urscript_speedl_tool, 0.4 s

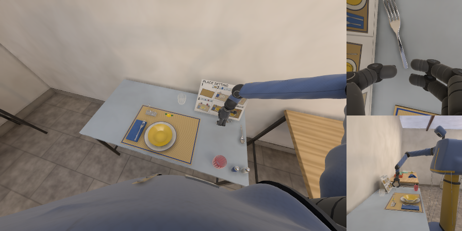R 402 863 542, 2 100 8, -17 8 -98, 22, tips 0 -24 158, 15 21 160, -15 20 160. Base. Head 4 55. Camera 914, 0 82 57, 100 1 0

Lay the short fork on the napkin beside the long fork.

speedl(in_tool([0.019, 0.005, 0.015, -0.14, -0.04, -0.63]), a=5)
rq_move(218)
set_thumb([0.000, 0.000, 0.000])
set_index([0.000, 0.000, 0.000])
set_middle([0.000, 0.000, 0.000])
set_base([0.000, 0.000, 0.000])
set_head([0.00, 0.00])
